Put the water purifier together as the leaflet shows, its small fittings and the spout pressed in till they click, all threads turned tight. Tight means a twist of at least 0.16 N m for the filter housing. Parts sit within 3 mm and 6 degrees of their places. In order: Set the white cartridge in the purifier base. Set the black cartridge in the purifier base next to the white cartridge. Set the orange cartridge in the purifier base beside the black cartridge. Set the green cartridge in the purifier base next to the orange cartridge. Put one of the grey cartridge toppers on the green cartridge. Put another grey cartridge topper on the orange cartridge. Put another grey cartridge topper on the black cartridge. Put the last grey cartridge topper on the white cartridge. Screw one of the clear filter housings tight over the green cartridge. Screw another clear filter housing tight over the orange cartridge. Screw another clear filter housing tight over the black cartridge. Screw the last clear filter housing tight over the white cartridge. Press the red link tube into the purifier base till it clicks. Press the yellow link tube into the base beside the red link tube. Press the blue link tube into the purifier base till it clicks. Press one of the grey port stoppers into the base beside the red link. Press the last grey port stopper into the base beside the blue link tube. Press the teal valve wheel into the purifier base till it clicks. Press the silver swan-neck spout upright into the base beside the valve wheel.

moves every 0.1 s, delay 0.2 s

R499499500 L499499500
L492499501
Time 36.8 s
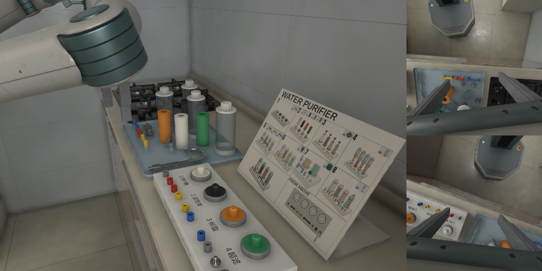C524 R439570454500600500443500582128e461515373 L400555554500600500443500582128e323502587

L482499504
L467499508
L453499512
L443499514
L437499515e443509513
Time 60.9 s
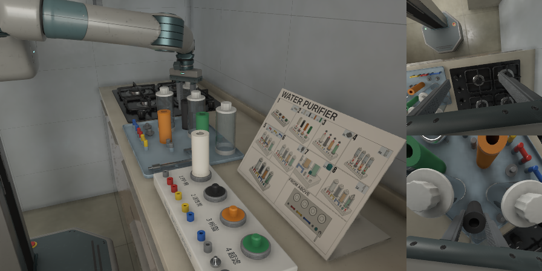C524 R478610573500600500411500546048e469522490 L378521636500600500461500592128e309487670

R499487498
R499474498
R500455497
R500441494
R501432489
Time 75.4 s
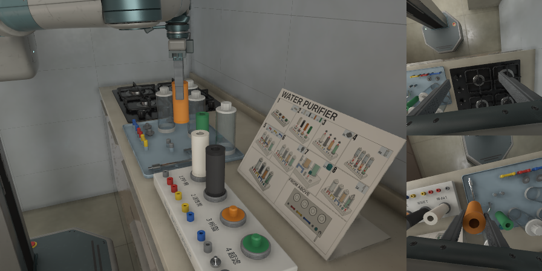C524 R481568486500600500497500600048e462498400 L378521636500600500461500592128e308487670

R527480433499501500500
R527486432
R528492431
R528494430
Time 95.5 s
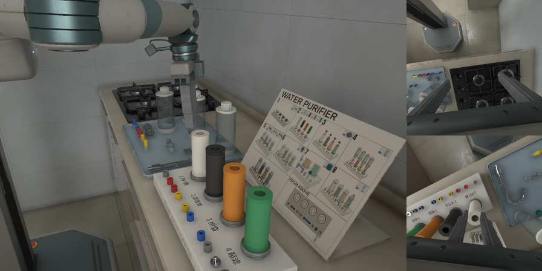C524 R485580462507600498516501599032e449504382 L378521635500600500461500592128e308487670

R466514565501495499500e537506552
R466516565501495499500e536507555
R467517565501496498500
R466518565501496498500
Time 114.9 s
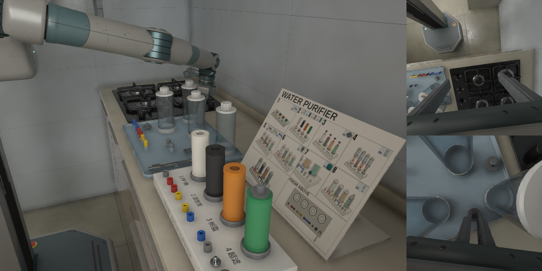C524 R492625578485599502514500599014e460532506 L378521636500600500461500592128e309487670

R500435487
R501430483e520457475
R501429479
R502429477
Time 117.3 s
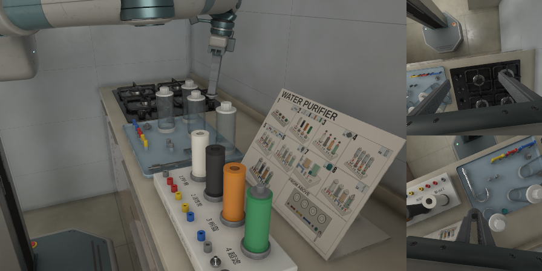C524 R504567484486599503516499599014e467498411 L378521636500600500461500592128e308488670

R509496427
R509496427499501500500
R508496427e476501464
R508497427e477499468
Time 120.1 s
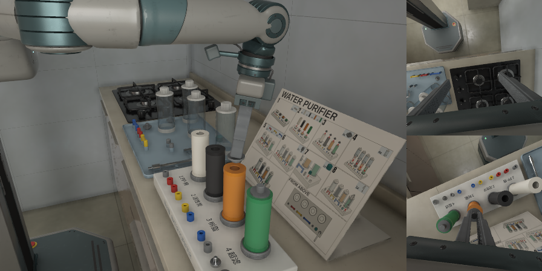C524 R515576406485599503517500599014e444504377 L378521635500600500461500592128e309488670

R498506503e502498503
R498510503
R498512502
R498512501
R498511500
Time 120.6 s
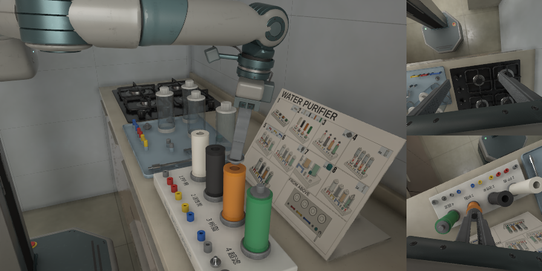C524 R515579406485599503517500599014e444504377 L378521635500600500461500592128e309488670

R499510500
R499508500
R499505500
hold
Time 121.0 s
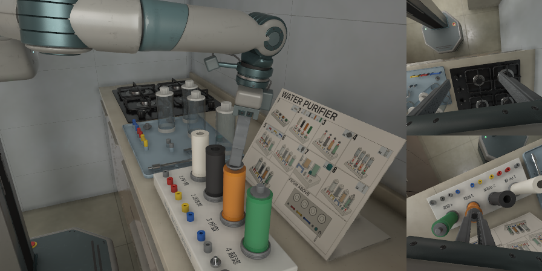C524 R514582406485599503517500599014e444505377 L378521635500600500461500592128e309488670

hold
R499501500500501500516
hold
hold
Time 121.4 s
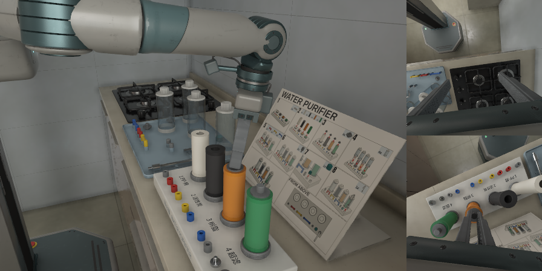C524 R514583406485599503517500599023e444505377 L378521635500600500461500592128e309488670

hold
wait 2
R498487500
R498476501
R495465504
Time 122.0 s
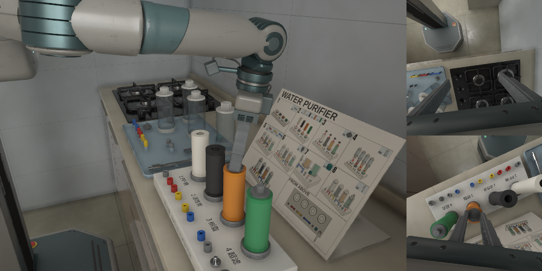C524 R514583406485599503518500598030e444506377 L378521635500600500461500592128e309488670

R491462510500500500503
R484469521
R476481531500499499500
R468494542500499498500
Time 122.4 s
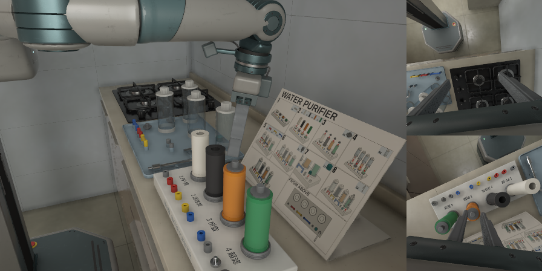C524 R512573409486599503518500598033e443503376 L378521635500600500461500592128e309488670

R462503550499499497500
R459509555
R458511557500500497500e500500501
R459512558500500497500e504498504
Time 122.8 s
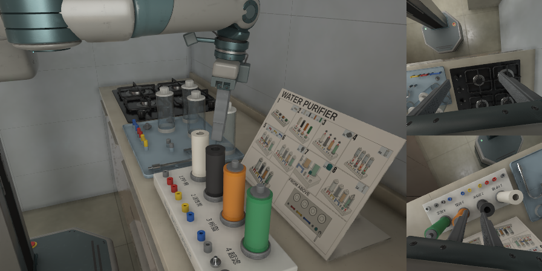C524 R502572423489599502517500599033e440503374 L378521635500600500461500592128e309488670

R459512559501500497500
R459513560501499497500
R460513560500499497500
R460513560500499497500
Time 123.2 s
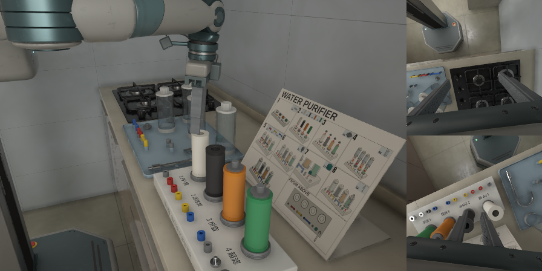C524 R488577444493600501516500599033e441503375 L378521635500600500461500592128e309488670

R461513561500499497500
R462513561500500497500
R463513561500500497500e532502536
R465513562501500497500
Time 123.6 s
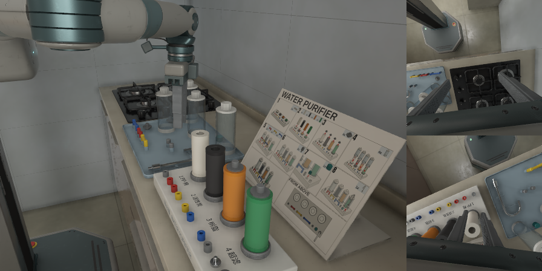C524 R476581464497600500516501599033e449504382 L378521635500600500461500592128e309488670

R466513562501499497500
R466514562500499497500
R467514563500499497500e537507562
R469513563500499497500
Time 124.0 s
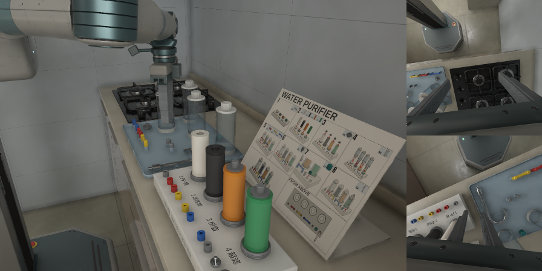C524 R466586483500600499515501599033e460506397 L378521635500600500461500592128e309488670

R470513564500499497500
R471513564500499497500
R471513564500500496500
R472513565501500496500
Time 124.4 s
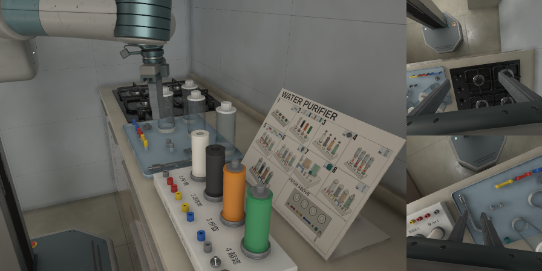C524 R456590504504600498514501599033e471509420 L378521636500600500461500592128e309488670

R473513565501500496500e513513583
R475513566501499497500
R476513565500499497500
R476514566500499497500
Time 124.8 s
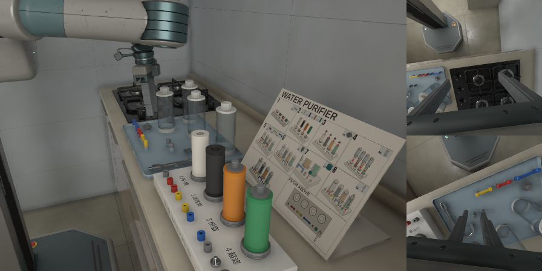C524 R448595525508600498514500599033e476513446 L378521636500600500461500592128e309488670

R477513566500499496500
R477513566500499496500
R478513566501499496500
R479515564501500496500
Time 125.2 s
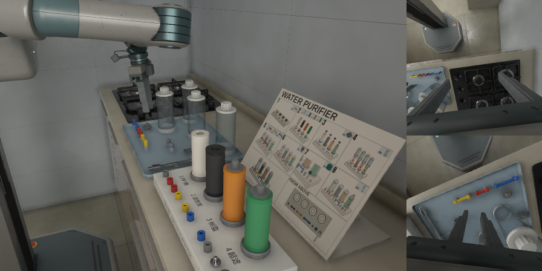C524 R442599544511599498513501599033e475517472 L378521636500600500461500592128e309488670

R480517561501500497500
R483525550
R488532537
R493534522
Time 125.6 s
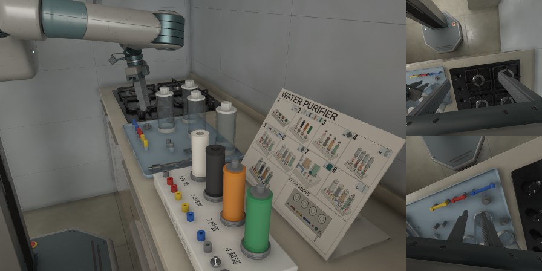C524 R436604564514599497513501599033e468522493 L378521636500600500461500592128e309487670

R496530511
R498520504
hold
hold
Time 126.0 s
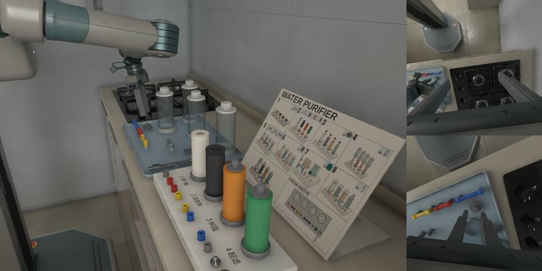C524 R434615570515599498513500599033e465529498 L378521636500600500461500592128e309487670

hold
hold
hold
hold
hold
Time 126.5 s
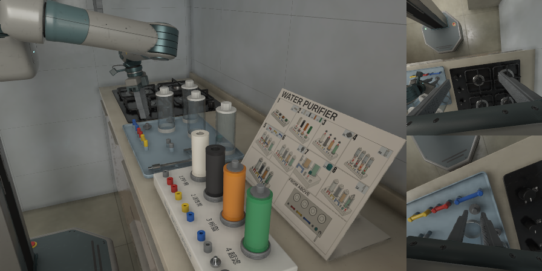C524 R434616570515599498513500599033e464530499 L378521636500600500461500592128e309487670

R500499497
hold
hold
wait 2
R501506500
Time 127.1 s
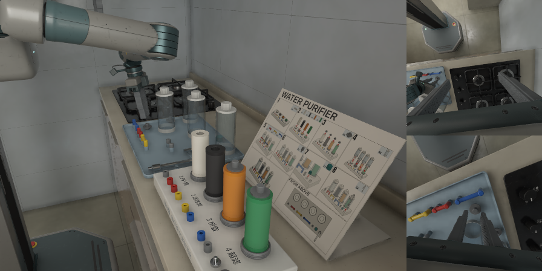C524 R434616569515599498513500599033e465530498 L378521636500600500461500592128e309487670

R503514500
R502521500
R501524500
R500521500
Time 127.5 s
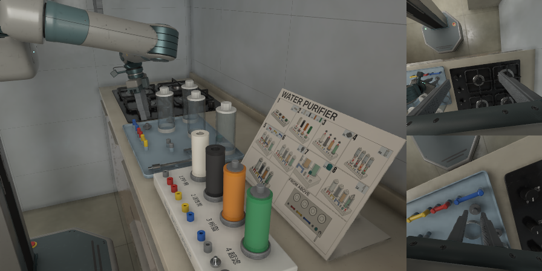C524 R435620570515599498513500599033e464532498 L378521636500600500461500592128e309487670

R500517499
hold
hold
R500501499
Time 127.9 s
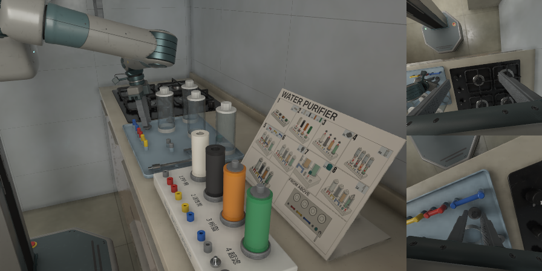C524 R435625570515599498513500599033e463535498 L378521636500600500461500592128e309487670

R500500499500500500467
hold
R499499499
hold
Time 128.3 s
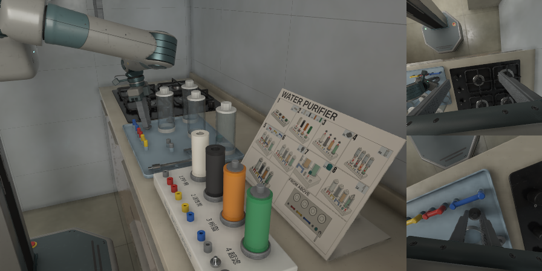C524 R435626570515599498513500599015e463536498 L378521636500600500461500592128e309487670

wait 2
R500488499
R500476498
R501461494
R502453487
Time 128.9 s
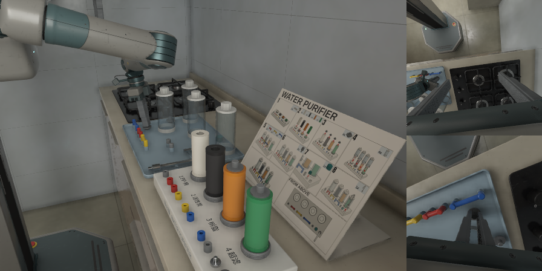C524 R435624570515599498513500599014e463534498 L378521636500600500461500592128e309487670

R506454474
R510460460
R514468447500499500500
R516474438
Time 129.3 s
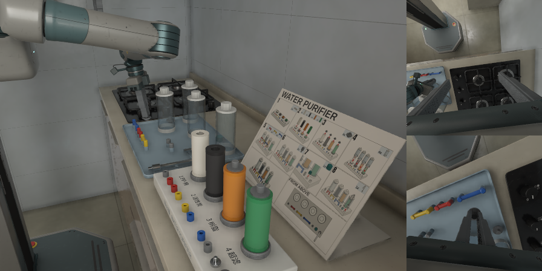C524 R437609564515599498513500599014e468525492 L378521636500600500461500592128e309487670

R518477434499498500500
R519478432499498500500e516477434
R520479432499498500500
R520479432499498500500
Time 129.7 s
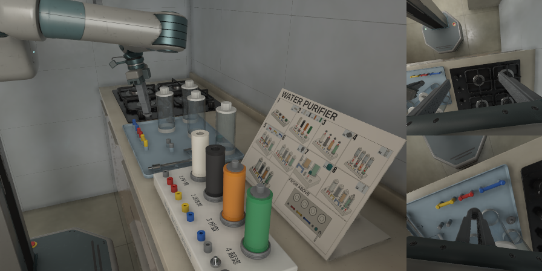C524 R442602547515599499512499599014e474519473 L378521636500600500461500592128e309487670

R521479433
R523479433499498500500
R524479434
R525480434499498500500
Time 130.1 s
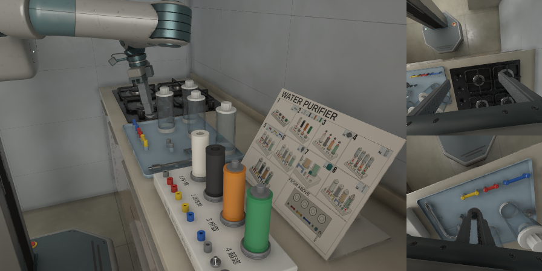C524 R448596526515599499509500600014e477512449 L378521636500600500461500592128e309487670

R526479435e485479421
R527479435500498500500e478479421
R529479436
R530479437500498500500
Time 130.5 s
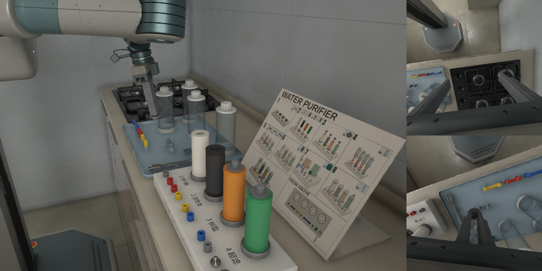C524 R458589503515599499507500600014e472506423 L378521636500600500461500592128e308488670

R532479437
R534479438499498500500
R535479439499498500500
R536479440
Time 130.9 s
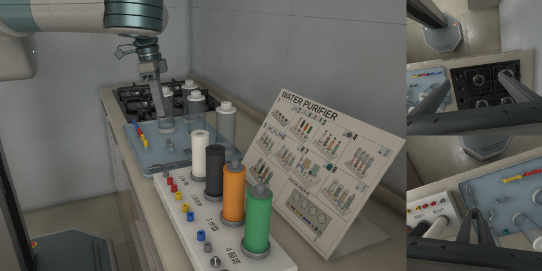C524 R467583485515599500505499600014e461502399 L378521636500600500461500592128e309488670

R536479441499498499500e462494452
R537479441e463495457
R538479442500498499500e466495465
R539479442e469498470
